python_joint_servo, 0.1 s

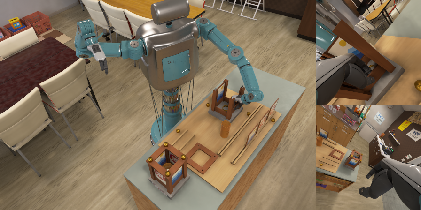R joints 77 112 -19 112 114 -100 14, 240 -469 1355, 1 0 -100, 100 0 1, 20, tips 15 22 124, 15 71 126, 7 43 74. L joints 81 17 -118 33 133 -97 -157, 471 241 892, -4 -9 -100, 96 26 -6, 0, tips 15 -38 124, 21 -54 125, 4 -52 125. Torso joints 381. Base. Camera 1279 -565 2101, -65 22 -73, 42 90 -10
right.servo_j([1.350, 1.949, -0.326, 1.948, 1.986, -1.747, 0.238])
right.gripper.move(0.020)
right.move_thumb(0.015, 0.022, 0.124)
right.move_index(0.015, 0.071, 0.126)
right.move_middle(0.007, 0.043, 0.074)
left.servo_j([1.418, 0.297, -2.062, 0.575, 2.314, -1.695, -2.731])
left.gripper.move(0.000)
left.move_thumb(0.015, -0.038, 0.124)
left.move_index(0.021, -0.054, 0.125)
left.move_middle(0.004, -0.052, 0.125)
torso.move(0.381)
base.move(0.000, 0.000, 0.000)

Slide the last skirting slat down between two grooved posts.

right.gripper.move(0.021)
right.move_thumb(0.016, 0.022, 0.124)
right.move_index(0.016, 0.071, 0.126)
right.move_middle(0.006, 0.043, 0.073)
left.servo_j([1.373, 0.255, -2.054, 0.477, 2.301, -1.706, -2.774])
left.move_thumb(0.015, -0.050, 0.119)
left.move_index(0.020, -0.048, 0.123)
left.move_middle(0.005, -0.046, 0.122)
